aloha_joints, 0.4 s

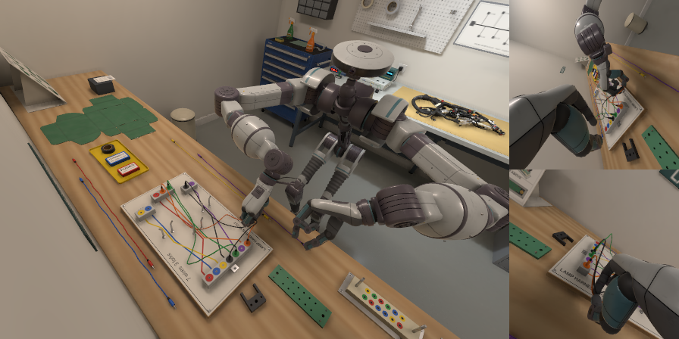R joints 120 26 -91 104 -131 81 -99, 786 52 46, 4 -1 -100, 100 0 4, 0, tips 24 48 131, 28 69 133, 9 55 84. L joints 120 62 -74 98 111 -51 -69, 824 260 225, 60 -10 -79, -1 99 -13, 10, tips 22 -36 153, 23 -79 155, 8 -54 93. Torso joints 354. Base. Camera 1207 352 777, -59 -45 -67, -68 72 11
[2.086, 1.091, -1.285, 1.717, 1.929, -0.884, -1.208, 0.09, 0.022, -0.036, 0.153, 0.023, -0.079, 0.155, 0.008, -0.054, 0.093, 2.101, 0.456, -1.595, 1.808, -2.289, 1.416, -1.730, 0.00, 0.024, 0.048, 0.131, 0.028, 0.069, 0.133, 0.009, 0.055, 0.084, 0.354, 0.000, 0.000, 0.000]

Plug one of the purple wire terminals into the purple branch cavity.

[2.086, 1.091, -1.285, 1.717, 1.929, -0.884, -1.208, 0.09, 0.021, -0.036, 0.153, 0.023, -0.079, 0.155, 0.008, -0.054, 0.092, 2.102, 0.457, -1.594, 1.807, -2.288, 1.416, -1.730, 0.20, 0.024, 0.028, 0.133, 0.025, 0.089, 0.135, 0.009, 0.054, 0.093, 0.354, 0.000, 0.000, 0.000]
